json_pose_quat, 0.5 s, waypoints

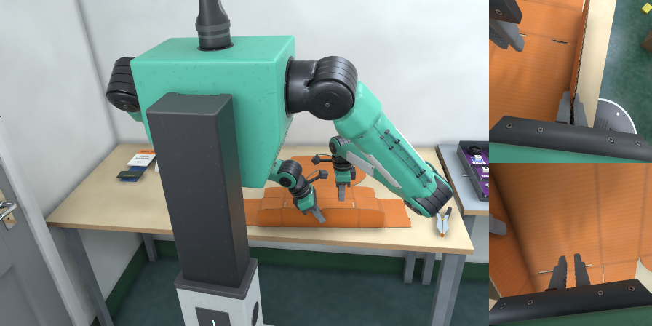R 447 -254 59, 0 0 -100, 99 17 0, 14. L 328 -199 44, 10 -48 -87, -99 -17 -2, 3. Base. Camera -790 -344 925, 82 29 -50, 29 -95 -9
{"right": {"position": [0.447, -0.254, 0.059], "rotation": [0.001, 0.644, 0.765, -0.001], "gripper": 0.014}, "left": {"position": [0.328, -0.199, 0.044], "rotation": [0.159, 0.737, -0.625, 0.201], "gripper": 0.003}, "base": [0.000, 0.000, 0.000]}

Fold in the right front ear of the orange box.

{"right": {"position": [0.385, -0.337, 0.117], "rotation": [-0.001, 0.644, 0.765, -0.002]}, "left": {"position": [0.327, -0.199, 0.043], "rotation": [0.161, 0.738, -0.624, 0.199], "gripper": 0.000}}
